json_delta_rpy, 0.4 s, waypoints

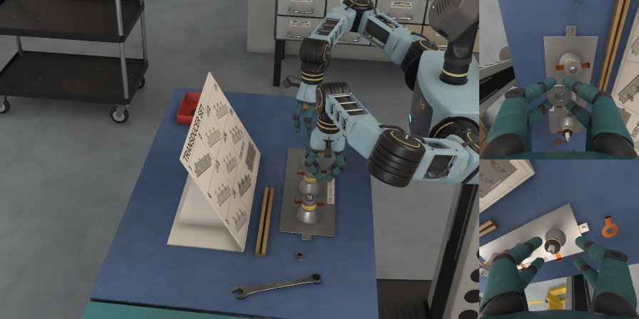R 382 -146 111, 0 16 -99, -51 -85 -14, 47, tips 19 -32 131, 19 32 131, -19 31 131, -19 -32 131. L 362 112 137, 0 1 -100, 99 -11 0, 8, tips 20 12 129, 19 -12 129, -19 -15 130, -19 15 130. Base. Camera 565 1517 1164, 1 -82 -58, -100 -2 2

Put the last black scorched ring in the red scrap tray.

{"right": {"position": {"x": 6.4, "y": 35.3, "z": -48.7}, "rotation": {"roll": -8.7, "pitch": 0.3, "yaw": 23.8}, "grip": 0.43, "thumb": {"thumb_x": 0.0, "thumb_y": -0.3, "thumb_z": 0.3}, "index": {"index_x": 0.0, "index_y": 0.7, "index_z": 0.0}, "middle": {"middle_x": 0.0, "middle_y": 0.2, "middle_z": 0.3}, "ring": {"ring_x": 0.0, "ring_y": 0.0, "ring_z": -0.1}}, "left": {"position": {"x": 0.1, "y": 0.7, "z": 0.1}, "rotation": {"roll": -0.1, "pitch": 0.0, "yaw": 0.0}, "grip": 0.00, "thumb": {"thumb_x": -1.0, "thumb_y": -6.6, "thumb_z": -2.8}, "index": {"index_x": 0.0, "index_y": 11.3, "index_z": -4.5}, "middle": {"middle_x": 0.0, "middle_y": 13.3, "middle_z": -5.4}, "ring": {"ring_x": 0.0, "ring_y": -13.3, "ring_z": -5.4}}, "base": {"forward": 0.1, "left": 0.0, "turn_left": 0.0}}
